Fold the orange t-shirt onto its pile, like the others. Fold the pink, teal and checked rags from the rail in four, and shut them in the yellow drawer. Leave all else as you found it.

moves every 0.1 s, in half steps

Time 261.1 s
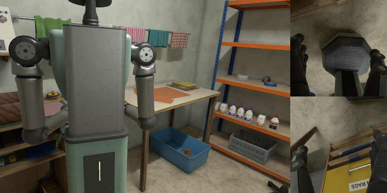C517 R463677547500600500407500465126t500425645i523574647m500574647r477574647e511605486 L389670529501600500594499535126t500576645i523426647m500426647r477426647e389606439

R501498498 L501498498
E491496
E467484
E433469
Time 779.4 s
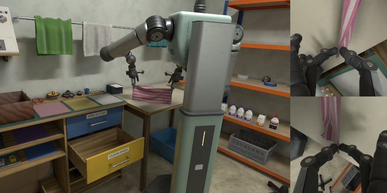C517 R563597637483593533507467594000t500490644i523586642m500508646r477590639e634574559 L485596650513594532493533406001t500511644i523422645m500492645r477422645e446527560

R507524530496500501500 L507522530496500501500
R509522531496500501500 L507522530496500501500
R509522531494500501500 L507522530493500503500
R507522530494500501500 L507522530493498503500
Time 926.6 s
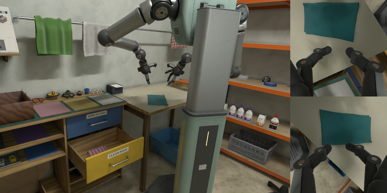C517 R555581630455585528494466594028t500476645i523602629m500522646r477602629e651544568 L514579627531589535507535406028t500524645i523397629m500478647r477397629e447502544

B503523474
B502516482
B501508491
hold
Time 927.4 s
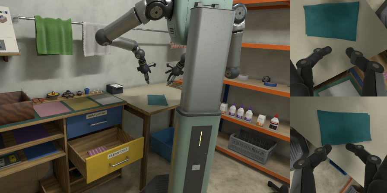C517 R554581630457585531499466594028t500476645i523602629m500522646r477602629e646544563 L513579630532589533501535406028t500524645i523397629m500478647r477397629e441502550

R500500498 L500500498
R502510498e500510502 L502508498e502512502
R502524498e498526502 L504524499e502528502
R502540498e500538502 L502538498e502540502
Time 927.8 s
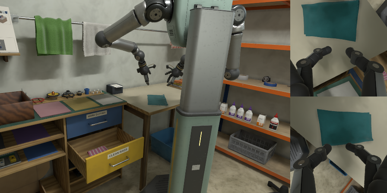C517 R554585630457585531499466594028t500476645i523602629m500522646r477602629e646546563 L513583630532589533501535406028t500524645i523397629m500478647r477397629e441505550

R502550498e505540503 L502550498e502546500
R502550498e506540501 L500550498e502546500
R502542498e502542502 L502542498e502544500
R502538498e498542502 L502536498e500542502
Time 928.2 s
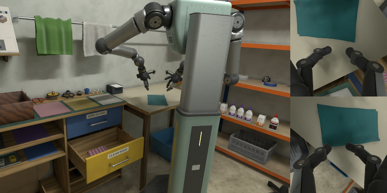C517 R554594630457585531499466594028t500476645i523602629m500522646r477602629e647555563 L513593630532589533501535406028t500524645i523397629m500478647r477397629e441515550

R502540498e498542502 L502538498e502542502
R500534498e494542501 L500534498e500540502
R500520498e488538499 L500520498e497530504
R502504498e490518500
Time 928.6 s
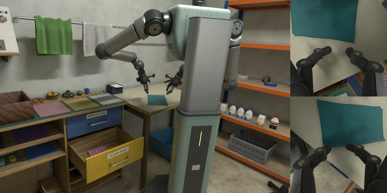C517 R554602630457585531499465594028t500476645i523602629m500522646r477602629e646564563 L513600630532589533501535406028t500524645i523397629m500478647r477397629e441522550

L502498498
hold
L502500498
hold
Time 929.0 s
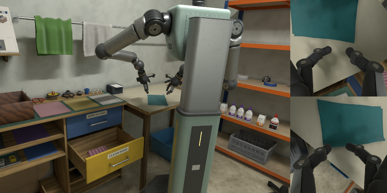C517 R554601630457585531499465594028t500476645i523602629m500522646r477602629e646564563 L513600630532589533501535406028t500524645i523397629m500478647r477397629e441523550

R501500504 L503500505
R501502513498500502500 L507502514496500499500
R503506523494500501500 L510504522494500499500
R506508530492500500500 L512506531492500498500
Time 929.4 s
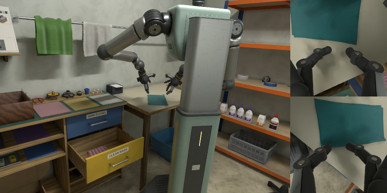C517 R554602634457586528499468595028t500476645i523602629m500522646r477602629e643564564 L515601633533589530501532405028t500524645i523397629m500478647r477397629e442524554

R504508531491500502500 L511510535492502498500
R504510531491500502500 L513512535492502498500
R504512531492500500500 L511512533492500500500
R504514529492500500500 L512512531492500500500
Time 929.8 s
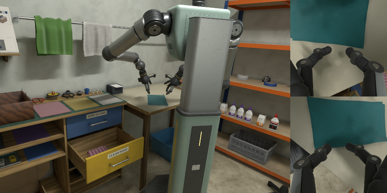C517 R554605641456587523499474597028t500476645i523602629m500522646r477602629e637564570 L517604641534591524501525403028t500524645i523397629m500478647r477397629e448526563

R502514529491500502500 L512512531492500498500
R502516527491500502500 L510516529492500498500
R502516527492500500500 L510516529492502498500
R501518525492500500500 L509518526492502498500
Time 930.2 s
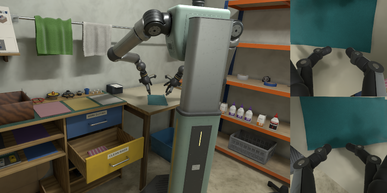C517 R555609647455588517500481598028t500476645i523602629m500522646r477602629e634563577 L519607648536592518500519402028t500524645i523397629m500478647r477397629e455527571

R499518524491500502500 L509518526492500498500
R497518524491500502500 L508520522492500500500
R497520522494500501500 L508518522492500500500
R497520522494500501500 L507518524492500498500
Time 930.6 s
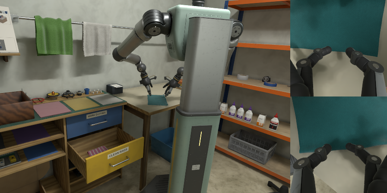C517 R554614652454588511500487599028t500476645i523602629m500522646r477602629e631561583 L520612653537592512500513401028t500524645i523397629m500478647r477397629e462528579

R498520520491500502500 L508520520492502498500
R498520520491500502500 L506522520492500500500
R496524518492500500500 L507524518492500500500
R495526515492500500500 L507526518492500500500
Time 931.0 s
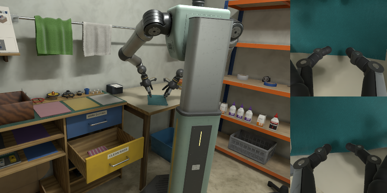C517 R553619657454588506500493600028t500476645i523602629m500522646r477602629e628558589 L522617657537593506500507400028t500524645i523397629m500478647r477397629e470527586

R495526513492500500500 L505526515492500500500
R497526514492500500500 L505526513494500501500
R498522510494500499500 L504522511496500501500
R497516505496500499500 L503518505496500501500
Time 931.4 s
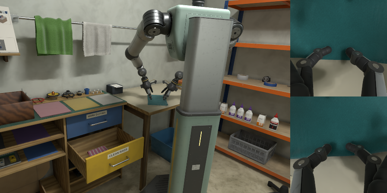C517 R553625660454589501500499600028t500476645i523602629m500522646r477602629e625555595 L523623661537593501500501400028t500524645i523397629m500478647r477397629e481526594

R497510504 L502510502
hold
L501498496500500500500
hold
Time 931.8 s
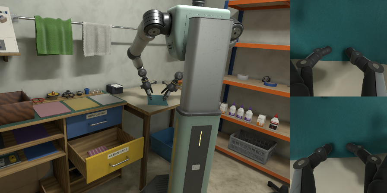C517 R552626661454589500500500600028t500476645i523602629m500522646r477602629e624554596 L523624661537593500500500400028t500524645i523397629m500478647r477397629e485525596

hold
R500500498 L501500496
R500502498 L501502496
R498504498 L503502496
R496504497 L503502496
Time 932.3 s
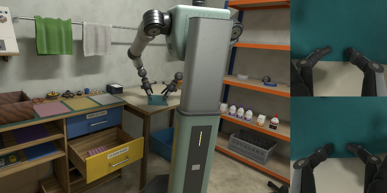C517 R552627660454589500500500600028t500476645i523602629m500522646r477602629e624554596 L523625661537593500500500400028t500524645i523397629m500478647r477397629e485525596

R496502497 L503504496
R498502498 L505504497
R498504498 L505504497
R498504500
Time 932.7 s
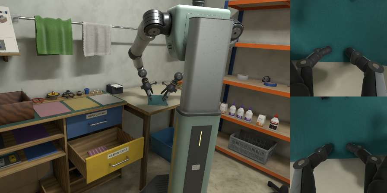C517 R552627660454589500500500600028t500477645i523602629m500522646r477602629e624554596 L523626661537593500500500400028t500524645i523397629m500478646r477397629e487525596

R498504500
hold
Rt500499501
hold
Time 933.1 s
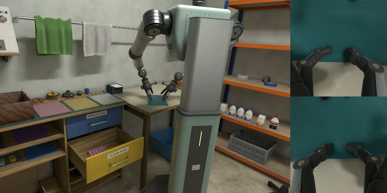C517 R551627660454589500500500600028t500477645i523602629m500522646r477602629e624554596 L523626661537593500500500400028t500524645i523397629m500478646r477397629e487525597

hold
Rt500501500m500499500 Lt500499500m500501500
Rt500503499m500496499 Lt500496499i500502502m500506499r500501501
Rt500508498i500495504m500489497r500496504 L501502496t500491497i500506505m500513496r500505504
Rt500512496i500494505m500483494r500494505 L501502496t500487496i500506505m500519493r500506505
Rt500513496i500494505m500484494r500494505 Lt500488496i500506505r500506505
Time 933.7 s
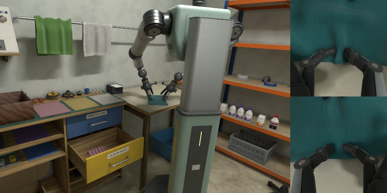C517 R551628660454589500500500600013t500481643i523599632m500512643r477600632e624554596 L523626661537593499500500400011t500518643i523401632m500489643r477401632e487525596

Rt500511497i500494505m500489496r500494505 L500502498t500491498i500506505m500510497r500506505
R500502498t500506499i500494505m500496500r500494505 Lt500497501i500506505m500499502r500506505
Rt500500501i500493505m500504503r500494505 L503502496t500500501i500507505m500496503r500507505
R500502498t500499502i500493504m500505504r500493505 Lt500500501i500505503m500496503r500505504
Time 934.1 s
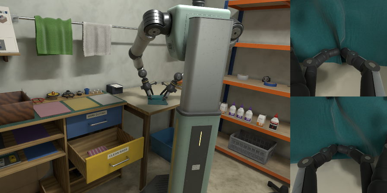C517 R551628660454589501500499600000t500489642i523592638m500505642r477595635e624554596 L523626662537593500500500400002t500513642i523408638m500494643r477405636e487525596

R500504498i500497502m500505503r500495504 Li500501500r500503502
R500506498t500498502i500498501m500504502r500497502 L501502494t500501502i500500499m500497502r500501501
Rr500499500 Lm500497501r500499499
Ri500501499m500502501r500502499 L501504494t500502501i500499500
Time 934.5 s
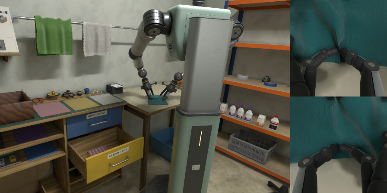C517 R551628661454589501500499600003t500489642i523588640m500509644r477593637e624554596 L523626662537593500500500400004t500512643i523411639m500491645r477406636e487526596

Rt500497502i500506496m500503502r500504497 Lt500504501i500495497m500497501r500497497
R499506496t500495502i500512492m500505502 Lt500505502i500490493m500495502r500493495
Rt500493502i500512491m500506501r500508493 Lt500506502i500490492m500494502r500493494
R501504496t500492502i500509492m500507501r500507494 Lt500507502i500492493m500493502
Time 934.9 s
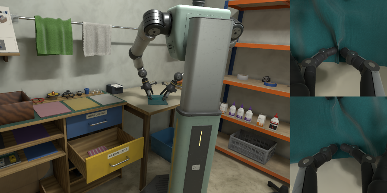C517 R551628661454589501500499600005t500489643i523596635m500511645r477596635e624554596 L523626662537593500500500400006t500513643i523404634m500489645r477405635e487525596

Rt500491503m500507502r500506494 Lm500493502
R501506496t500492503m500505502r500504496 Lt500506503m500494502
R501506496498500500500t500496502m500500501 Lt500506503
Rt500502500i500499501m500492498r500501499 L501504494t500503502m500499501r500494495
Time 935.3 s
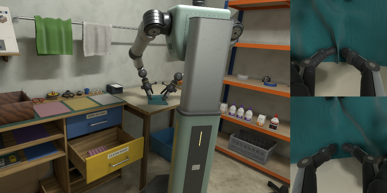C517 R551628661454589500500500600010t500486643i523602629m500514646r477598633e624554596 L524626662537593500500500400010t500514644i523398629m500486646r477403634e487525596

Rt500508498i500497503m500485494r500498501 L501504494t500498500i500502502m500507498r500496497
Rt500509497i500494505m500484493r500496503 Lt500494498i500505504m500513495r500501500
R500504498502500500500t500509497i500494505m500488495r500495504 Lt500490496i500506505m500517493r500506505
Rt500508498i500494505r500495504 L501502496502500500500i500506505m500513494r500506505
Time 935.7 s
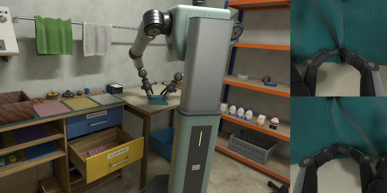C517 R551628661454589500500499600000t500490642i523597633m500504642r477595636e624554596 L524626661537593500500500400001t500512643i523402632m500494643r477403634e487525597

R501506496502502500500i500493505r500495504 L501502496504500501500t500491497i500506505r500506505
R500498498500500500500i500493504m500491496 L500498498500500500500i500507505m500512495r500506504
Rt500508497i500493504m500490496r500495503 Li500507504
Ri500493504 L500500498498500500500i500507504r500504503
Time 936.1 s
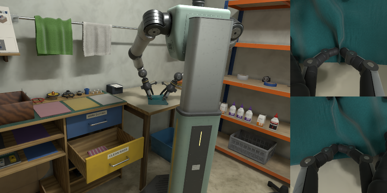C517 R551628661454589501500498600000t500491643i523590638m500504643r477592638e624554596 L524626662537593500500500400000t500511643i523408638m500493644r477408638e487526596

Rt500508497i500494503m500489495 L501500494i500507504m500513494r500506504
Ri500495503r500493504 Lt500491496i500507504
Rt500495502i500517488m500507503r500512490 Li500507504r500504502
Rr500515488 Li500506503r500504502
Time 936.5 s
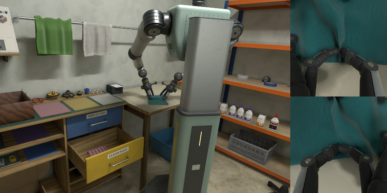C517 R551628661454589501500498600000t500491643i523587640m500505644r477592637e624555595 L524626662537593501500501400000t500511643i523418643m500493644r477409638e486526596

Rm500506503r500515487 Li500505502r500505503
Rt500495502r500505496 Lr500507504
Rt500495502i500502499m500502501r500499501
Rt500494503m500503501
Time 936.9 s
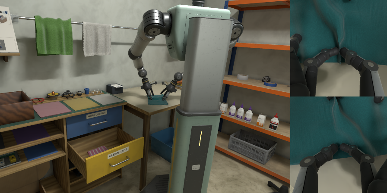C517 R551628661454589501500499600003t500490644i523602629m500510646r477605627e624554596 L524626662537593501500501400000t500511643i523423645m500493644r477410639e486526596

R500502498500500498500t500493503m500504501 Lr500507504
R501502496501500496500m500503501
R501502496503500495500t500490502m500505500
R501502496503500495500t500492502m500502500 Lr500507504
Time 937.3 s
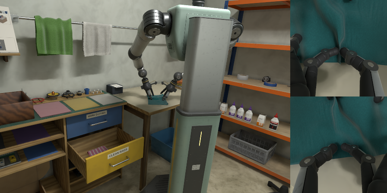C517 R551627661455589502500498600006t500488644i523602629m500512647r477603629e624554596 L524626662537593501500501400000t500511643i523423645m500493644r477411639e486526596

R501502494503500495500t500488502m500504500
R501502494501500494500t500491502i500500499m500501500
R501504494501500494500t500488501m500503500
R501504494503500495500t500491501i500501499m500501500
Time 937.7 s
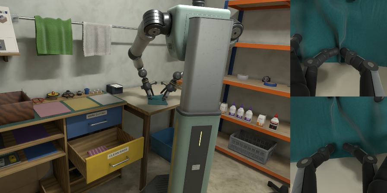C517 R551627661459591503500496600016t500482645i523601630m500516647r477603629e624555595 L524626662537593501500501400000t500511643i523423645m500493644r477411639e486526596

R501504494504500493500t500488501m500503500
R501502494504500493500t500491501m500502500
R501502494503500495500t500489501m500504500
R501504494503500495500
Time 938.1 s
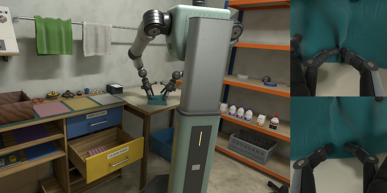C517 R551627660462593505500494600024t500477645i523603629m500518647r477603629e624555594 L524626662537593501500501400000t500511643i523423645m500493644r477411639e486526596

R501504494503500495500t500491501m500504500
R503502495503502495500m500502500 Lr500507504
Rt500491501
R501504496501500496500t500502500i500498501m500492498r500498502
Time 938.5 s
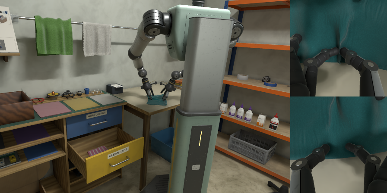C517 R551627660466594508501492600032t500472644i523603629m500522647r477603629e624556594 L524626662537593501500501400000t500511643i523423645m500493644r477411639e486526596

Rt500509498i500494505m500485495r500494505
Rt500514497i500494505m500480493r500494505
Rt500502501i500498502m500507502r500498502
Ri500504497r500504496
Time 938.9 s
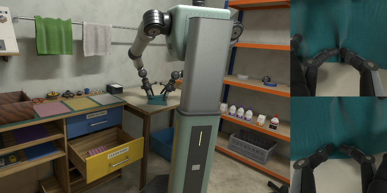C517 R551627660467594507500492600009t500480643i523598633m500506642r477598633e623555594 L524626662537593501500501400000t500511643i523423645m500493644r477411639e486526596

Rt500495503i500505496
hold
R500498498t500495502r500504496
R500496498500500500500t500494502r500504496
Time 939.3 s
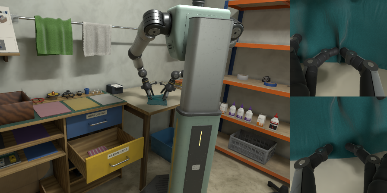C517 R551627660467594507500492600025t500478644i523602629m500521647r477599633e623555594 L524626662537593501500501400000t500511643i523423645m500493644r477411639e486526596

R502494498498500502500t500495502
R504492501t500495502m500501500
R502490502498500502500t500498501
R502490500496498499500t500500499m500501500r500504496
